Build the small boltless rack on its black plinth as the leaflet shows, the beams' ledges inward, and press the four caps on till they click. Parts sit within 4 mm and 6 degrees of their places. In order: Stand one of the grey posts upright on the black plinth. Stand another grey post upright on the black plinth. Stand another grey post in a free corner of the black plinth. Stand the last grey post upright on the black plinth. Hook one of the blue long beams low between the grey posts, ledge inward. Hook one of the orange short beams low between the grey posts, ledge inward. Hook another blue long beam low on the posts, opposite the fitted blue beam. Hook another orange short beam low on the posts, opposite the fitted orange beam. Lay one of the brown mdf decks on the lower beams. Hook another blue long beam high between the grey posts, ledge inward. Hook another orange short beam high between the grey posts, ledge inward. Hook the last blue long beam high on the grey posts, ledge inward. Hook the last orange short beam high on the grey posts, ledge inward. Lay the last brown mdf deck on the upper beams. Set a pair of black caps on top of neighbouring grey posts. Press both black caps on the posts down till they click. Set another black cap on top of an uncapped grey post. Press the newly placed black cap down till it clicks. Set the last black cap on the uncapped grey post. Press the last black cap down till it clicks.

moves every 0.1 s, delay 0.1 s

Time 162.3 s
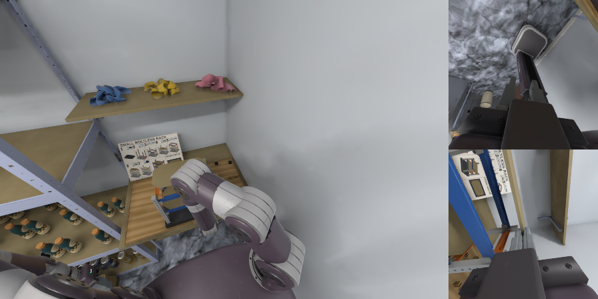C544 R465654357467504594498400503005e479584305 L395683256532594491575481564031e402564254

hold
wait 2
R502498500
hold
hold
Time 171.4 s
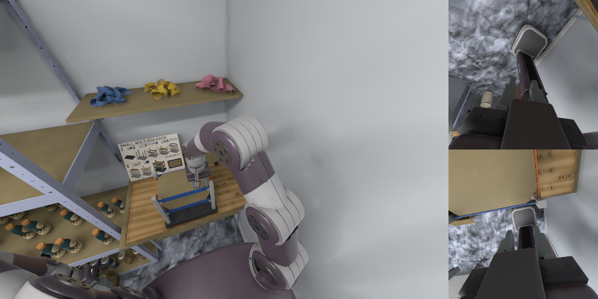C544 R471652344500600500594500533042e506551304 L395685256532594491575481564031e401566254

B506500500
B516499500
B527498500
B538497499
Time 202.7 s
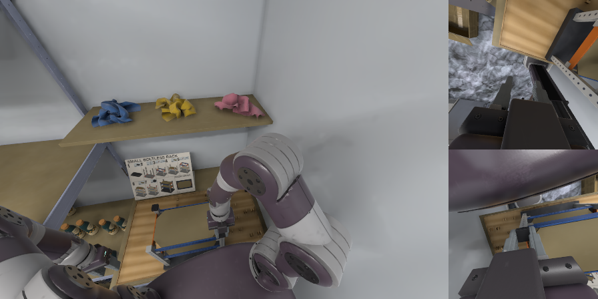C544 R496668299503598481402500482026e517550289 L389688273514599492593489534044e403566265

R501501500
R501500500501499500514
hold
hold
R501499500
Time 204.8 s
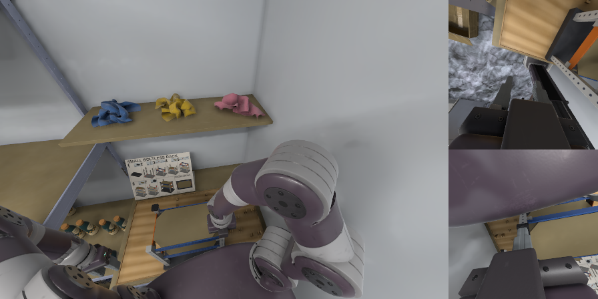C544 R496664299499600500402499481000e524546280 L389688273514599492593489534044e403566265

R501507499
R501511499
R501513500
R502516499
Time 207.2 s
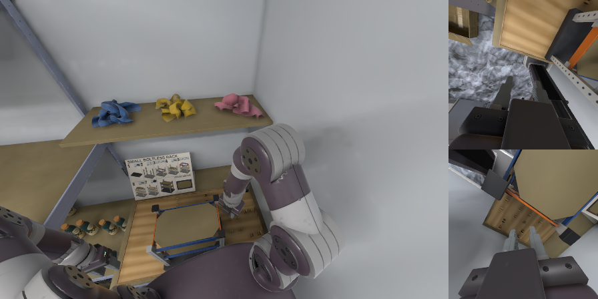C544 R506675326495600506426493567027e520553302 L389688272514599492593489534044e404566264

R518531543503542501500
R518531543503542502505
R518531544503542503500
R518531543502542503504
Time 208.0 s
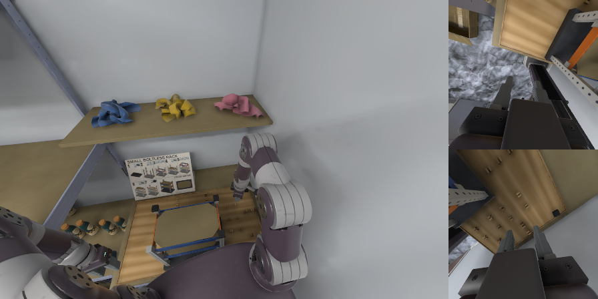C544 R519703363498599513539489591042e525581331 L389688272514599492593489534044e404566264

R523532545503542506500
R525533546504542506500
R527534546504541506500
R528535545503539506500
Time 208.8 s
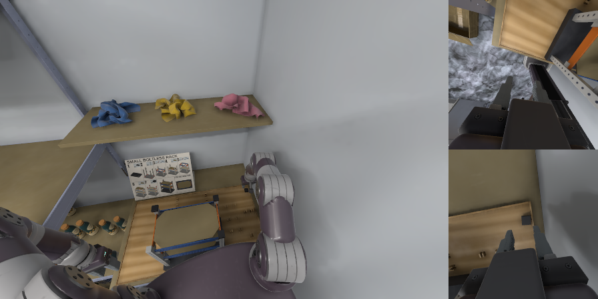C545 R537730396498598520599498516042e536614345 L389687272514599492593489534044e403566263

R503518504502504501500
R501508501
R500501500
hold
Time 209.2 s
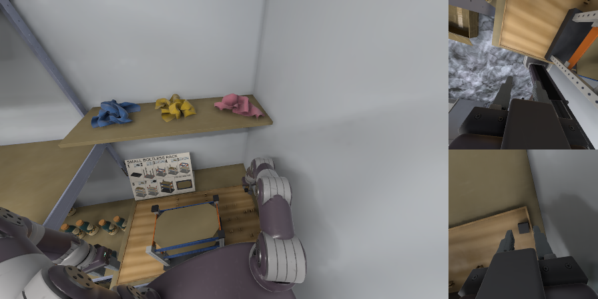C545 R538737398498598521600500510042e538624346 L389687272514599492593489534044e403566264

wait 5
R500499499
hold
hold
R498499499500508500500
R497499499500516500500
R495498498500525500500
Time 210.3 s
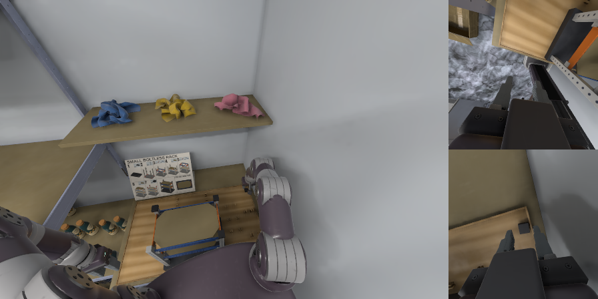C545 R537737398500598521600500502042e536623346 L389687272514599492593489534044e403566264

R494497498500532500500
R495497499500535500500
R498498499500537500500
R501499499500537500500
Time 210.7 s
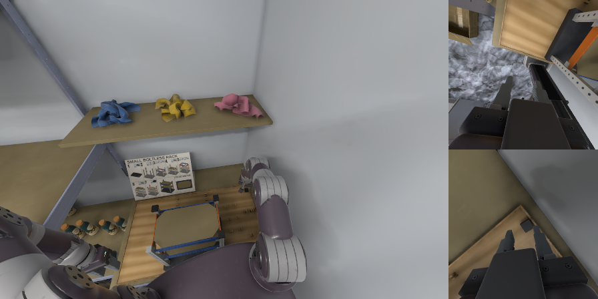C545 R535736398508598520593500464042e533624346 L389688272514599492593489534044e404566264

R504500499500537500500
R505500499501537500500
R505500499501537500500
R504500499500536500500
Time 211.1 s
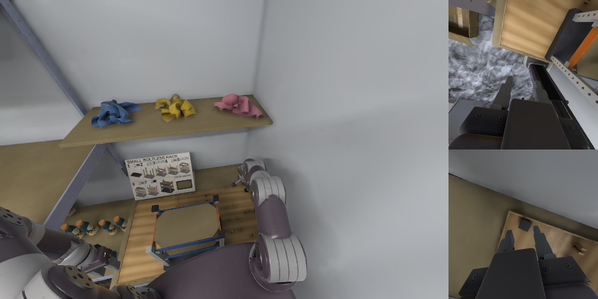C545 R536736397517598512555500417042e530629345 L389687272514599492593489534044e403566264

R504500498500533500500
R503499499500526500500
R502499499501518500500
R501500498500510500500
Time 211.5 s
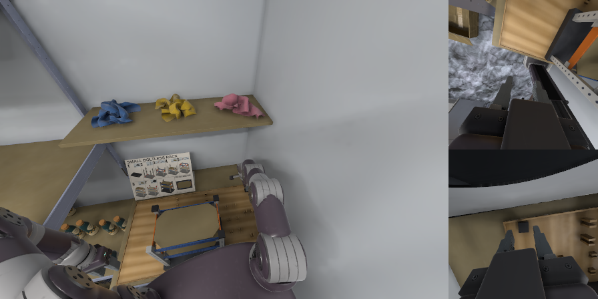C545 R538736397520598503514500401042e530633345 L389688272514599492593489534044e403566264

R501499499
hold
hold
hold
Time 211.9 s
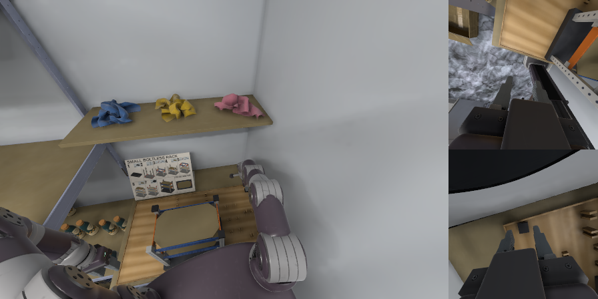C545 R538736397521598502509500400042e530634345 L389688272514599492593489534044e403566264

R498507499501499500497
R496515499
R499518499
R502517499
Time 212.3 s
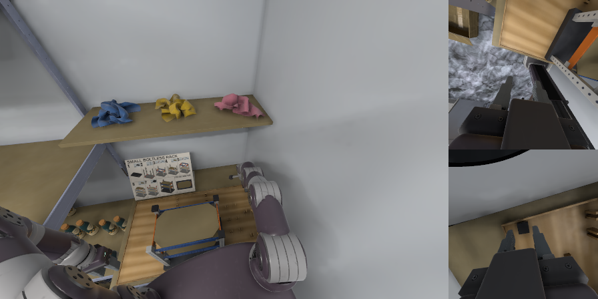C545 R537741397521598503509501400039e529637345 L389687272514599492593489534044e403566264

R504516500
R504514500
R503508499
R501502499
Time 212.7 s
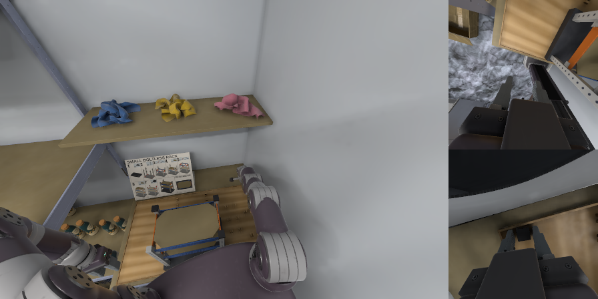C545 R538748397521598502509500400039e530647343 L389687272514599492593489534044e403566264

hold
R500499499500500500461
hold
hold
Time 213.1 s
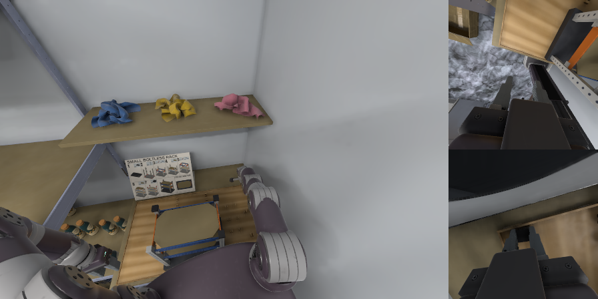C545 R538748398521598503509501400026e530648343 L389688272514599492593489534044e403566264

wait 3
R500485499
R498470498500499501500
R490456494499492501500
R481449487498483500500
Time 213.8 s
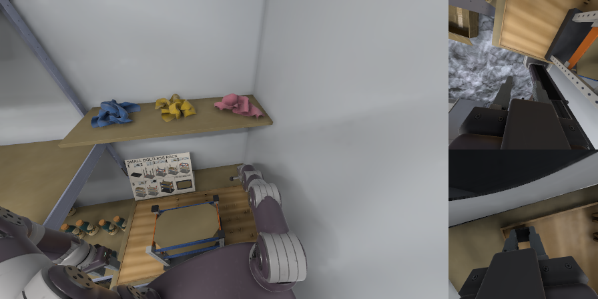C545 R537740397520598504511501401026e529633345 L389688272514599492593489534044e403566264

R473445482497476500500
R468446479497472500500
R465448478497469500500
R464450477497468500500
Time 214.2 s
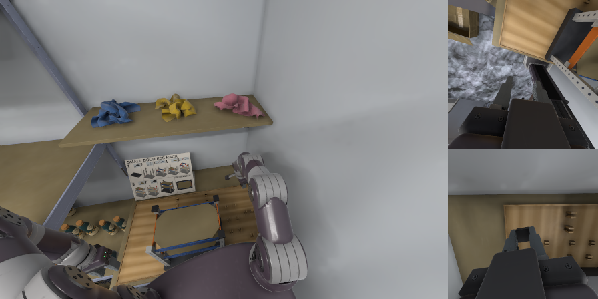C545 R526718390518598509546499411026e522605340 L389688272514599492593489534044e404566264

R463451476497468500500
R462452476497468500500
R462454474496468500500
R461456471497467500500
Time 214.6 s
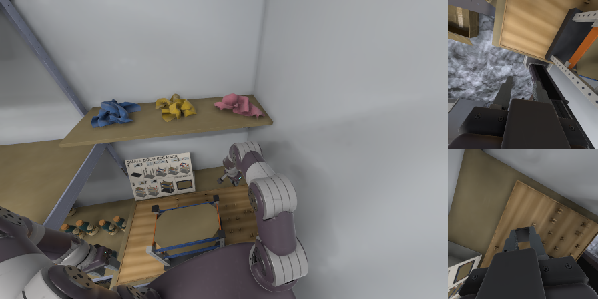C545 R512700382514598513578497437026e516589333 L389688272514599492593489534044e404566264

R459460467498467499500
R458465463498467498500
R458470460498467497500
R458473458498467497500
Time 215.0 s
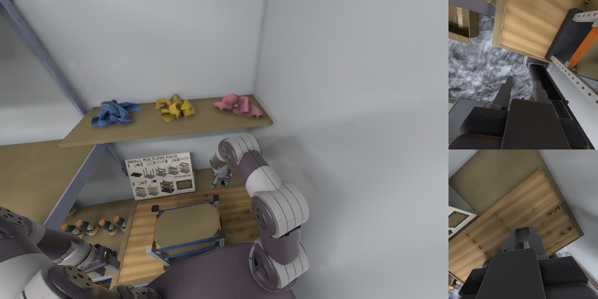C544 R493682366509598517599493487026e508570316 L389688272514599492593489534044e404566264

R458476456498467497500
R458477455499467497500
R459479453499468497500
R460481451498468497500
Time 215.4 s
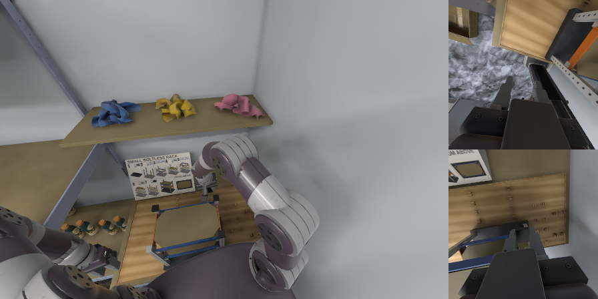C544 R477673350506598520595489528026e504564306 L389688272514599492593489534044e404566264

R461483450498467497500
R461484449498467497500
R461486448498467497500
R462487447498467497500
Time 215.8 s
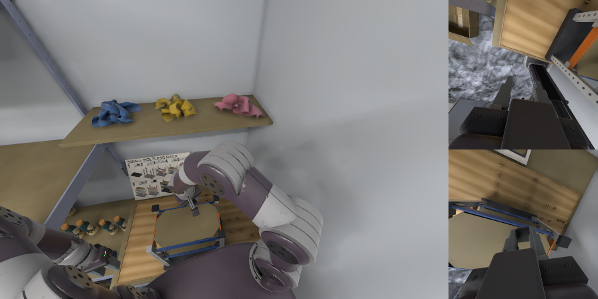C544 R458665327501598521567484573026e499558290 L389688272514599492593489534044e404566265

R462488447498467498500
R462488447497467498500
R462489447497467497500
R462491448499468497500
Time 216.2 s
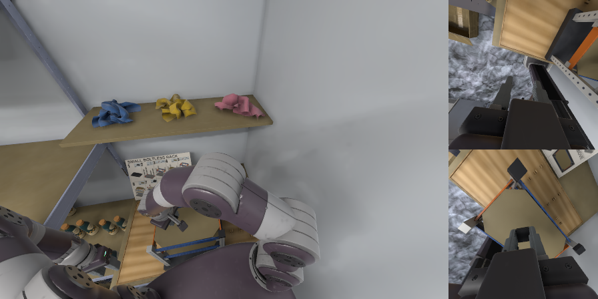C544 R442660305496598518525484595026e493557281 L389688273514599492593489534044e404566265

R466496452501470497500
R471501459502474497500
R481510472502483497500
R491516485501491499500
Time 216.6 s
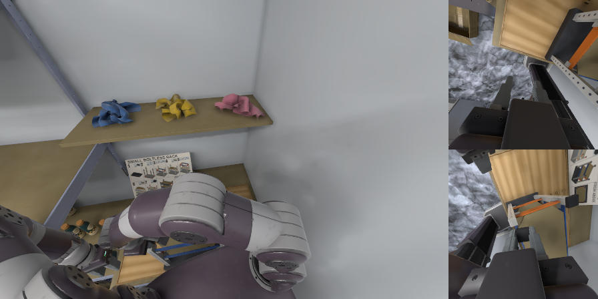C544 R428659286494598518485481597026e486561274 L389688273514599492593489534044e404566265

R498513494500496500500
R500504498500498500500
hold
hold
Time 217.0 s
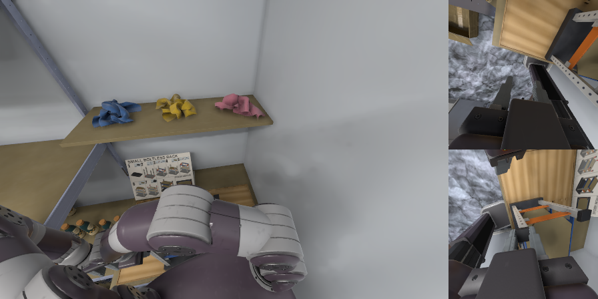C544 R427663284494598519479481596026e484563273 L389688273514599492593489534044e404566265

hold
hold
hold
hold
hold
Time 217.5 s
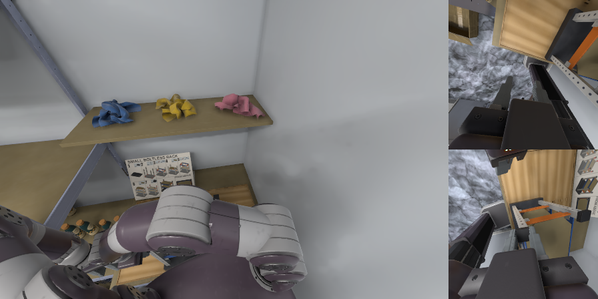C544 R427663284494598519479481596026e484563273 L389688273514599492593489534044e404566265

hold
R502500500
R503500500
hold
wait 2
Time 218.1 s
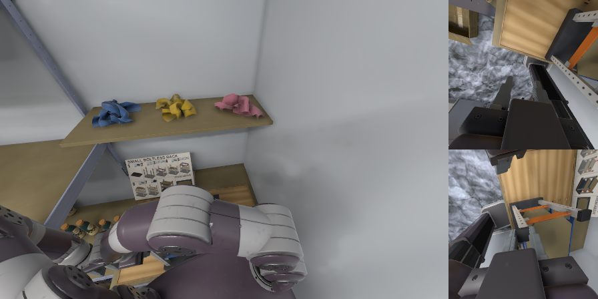C544 R427664284494598519479481596026e484563273 L389688273514599492593489534044e404566265

R501502501500501500500
R501506502500501499500
R501506501
R501504500
R502502500
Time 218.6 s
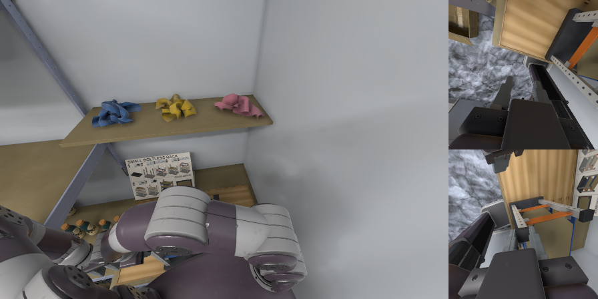C544 R427666284496598519480481596026e482565273 L389688273514599492593489534044e404566265

R503500501
R504499503
R504499503
R503500503496500503500
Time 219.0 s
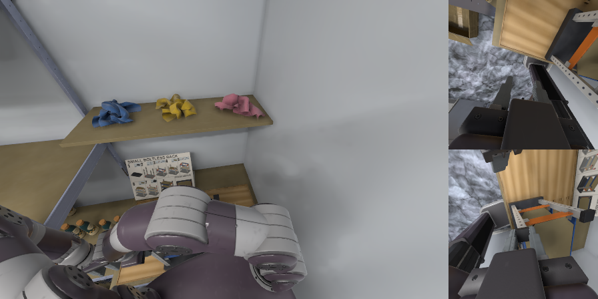C544 R427666285495598519480481596026e483565274 L389688273514599492593489534044e404566265

R502501502492500506500
R503502501490500507500
R502502500490500507500
R502502499490500507500
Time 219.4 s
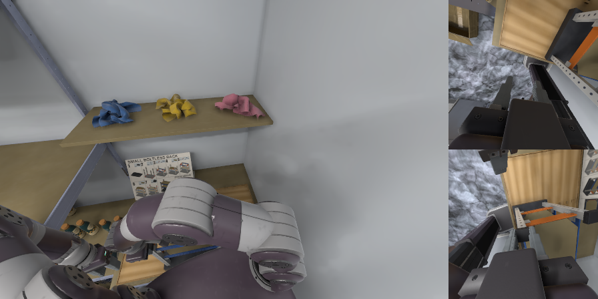C544 R428667286487599507481490598026e486563278 L389688273514599492593489534044e404566265

R501502499490500507500
R500503499
R500504499498500501500
hold
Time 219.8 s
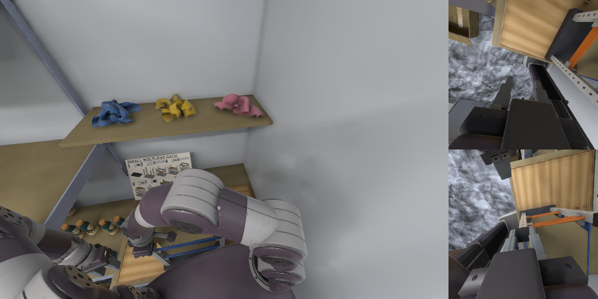C544 R427668285480598497481500598026e487563280 L389688273514599492593489534044e404566264

hold
hold
hold
R503501500
R502500499500500500514
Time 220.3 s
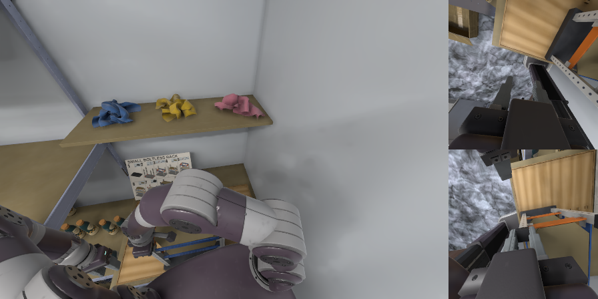C544 R427668286480598496481500598026e487563280 L389688273514599492593489534044e404566265

R502500499
hold
hold
R502497500
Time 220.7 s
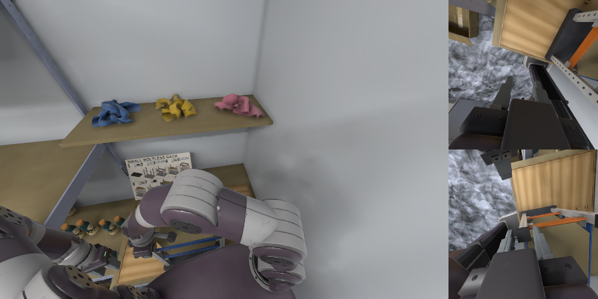C544 R427669285480598496481500598040e487563280 L389688273514599492593489534044e404566265

R502488500500500499500
R502481499500500498500
R501486499501500493500
R501497499502500487500
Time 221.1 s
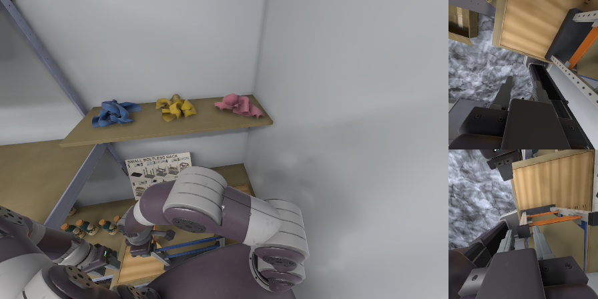C544 R427663285485599497481500598040e487561280 L389688273514599492593489534044e404566265

R501502500503500487500
R501502500502500490500
R501500500501500495500
hold
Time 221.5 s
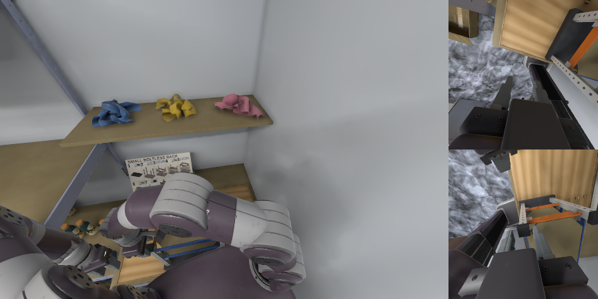C544 R428664285499600500481500598040e483564279 L389688273514599492593489534044e405566265

R503499500
R503499499500500500460
hold
hold
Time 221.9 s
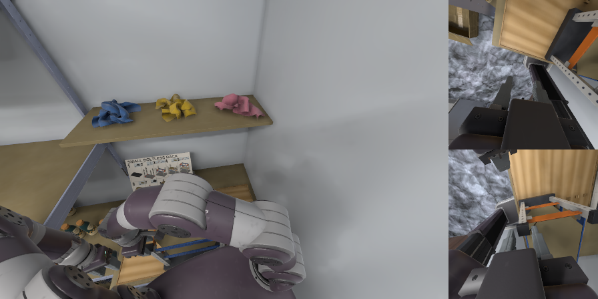C544 R428664285500600500481500598005e482564279 L389688273514599492593489534044e404566265

R500500500
hold
R502503500
R502507500
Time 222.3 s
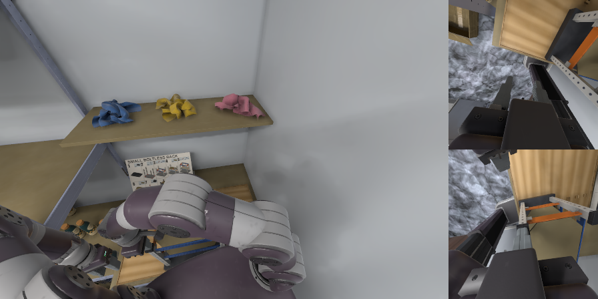C544 R428665285500600500481500598000e482565279 L389688273514599492593489534044e404566265

R502511499
R501513499
R503515499
R503517500
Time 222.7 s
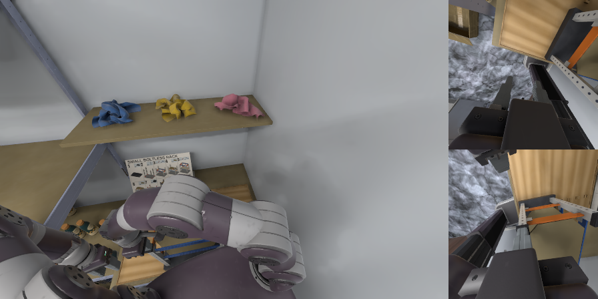C544 R426666286499600500481500598000e480566280 L389688273514599492593489534044e403566265

R503518500
hold
R503512501
R504506501
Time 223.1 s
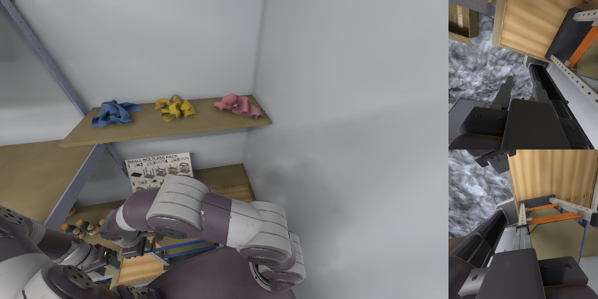C544 R426666286499600500481500598000e480566280 L389688273514599492593489534044e403566265

R503501500
R503497500
R503496500
hold
